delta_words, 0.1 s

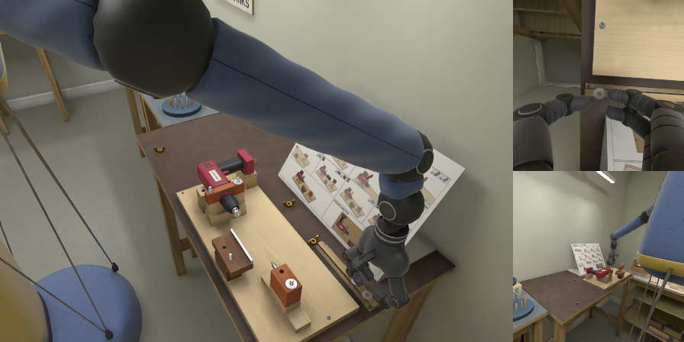R 256 706 462, 0 100 0, -49 0 87, 25, tips 0 -25 159, 15 23 160, -15 23 160. Base. Camera 749, 0 63 78, 100 0 0

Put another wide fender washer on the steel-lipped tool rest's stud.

R down 8 near 1 tipaway 0 close 1t500500500i500500500m500500500 B500500500
